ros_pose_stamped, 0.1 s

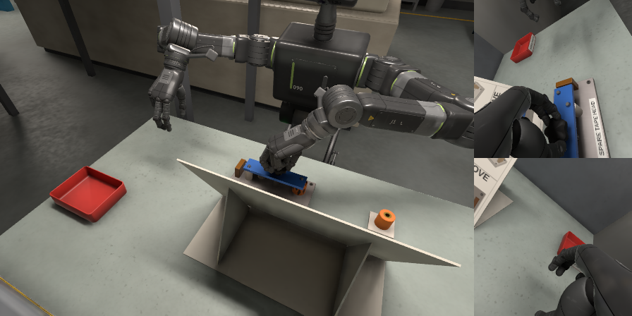R 519 -288 994, 0 0 -100, 100 1 0, 62, tips 15 8 124, 24 85 126, 6 85 125, -10 40 66, -21 39 60. L 508 34 938, 0 0 -100, -41 91 0, 28, tips 14 -26 124, 25 -69 125, 5 -69 125, -10 -40 60, -21 -39 54. Base. Camera 1004 149 1426, -66 -32 -68, -44 90 1
right_pose: {position: {x: 0.5188, y: -0.2875, z: 0.9941}, orientation: {x: -0.704, y: -0.710, z: 0.000, w: 0.001}}
right_gripper: {position: 0.0619}
right_thumb: {thumb_x: 0.0150, thumb_y: 0.0083, thumb_z: 0.1244}
right_index: {index_x: 0.0236, index_y: 0.0853, index_z: 0.1256}
right_middle: {middle_x: 0.0064, middle_y: 0.0852, middle_z: 0.1253}
right_ring: {ring_x: -0.0099, ring_y: 0.0403, ring_z: 0.0662}
right_little: {little_x: -0.0214, little_y: 0.0391, little_z: 0.0599}
left_pose: {position: {x: 0.5076, y: 0.0337, z: 0.9381}, orientation: {x: 0.210, y: -0.978, z: -0.002, w: 0.000}}
left_gripper: {position: 0.0282}
left_thumb: {thumb_x: 0.0144, thumb_y: -0.0258, thumb_z: 0.1239}
left_index: {index_x: 0.0246, index_y: -0.0691, index_z: 0.1252}
left_middle: {middle_x: 0.0054, middle_y: -0.0689, middle_z: 0.1246}
left_ring: {ring_x: -0.0096, ring_y: -0.0399, ring_z: 0.0599}
left_little: {little_x: -0.0209, little_y: -0.0394, little_z: 0.0542}
base: {forward: 0.0000, left: 0.0000, turn_left: 0.000}

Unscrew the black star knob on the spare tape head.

right_pose: {position: {x: 0.5191, y: -0.2874, z: 0.9937}, orientation: {x: -0.704, y: -0.710, z: 0.000, w: 0.001}}
right_gripper: {position: 0.0621}
right_thumb: {thumb_x: 0.0152, thumb_y: 0.0080, thumb_z: 0.1244}
right_index: {index_x: 0.0236, index_y: 0.0855, index_z: 0.1256}
right_middle: {middle_x: 0.0063, middle_y: 0.0849, middle_z: 0.1254}
right_little: {little_x: -0.0211, little_y: 0.0391, little_z: 0.0600}
left_pose: {position: {x: 0.5079, y: 0.0334, z: 0.9381}, orientation: {x: 0.409, y: -0.913, z: -0.003, w: 0.001}}
left_gripper: {position: 0.0132}
left_thumb: {thumb_x: 0.0194, thumb_y: -0.0589, thumb_z: 0.1109}
left_index: {index_x: 0.0216, index_y: -0.0512, index_z: 0.1197}
left_middle: {middle_x: 0.0054, middle_y: -0.0530, middle_z: 0.1181}
left_ring: {ring_x: -0.0097, ring_y: -0.0400, ring_z: 0.0586}
left_little: {little_x: -0.0209, little_y: -0.0400, little_z: 0.0521}
base: {forward: 0.0001, left: 0.0000, turn_left: 0.000}
